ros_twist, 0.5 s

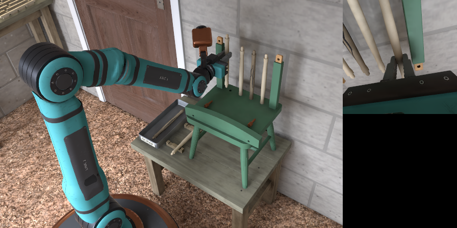R 700 -307 463, 93 -36 -2, 36 93 0, 16. Camera -439 -550 1242, 67 30 -68, 31 -94 -11

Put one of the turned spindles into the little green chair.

twist: {linear: {x: 0.005, y: -0.008, z: -0.030}, angular: {x: 0.00, y: -0.01, z: 0.01}}
gripper: {position: 0.000}
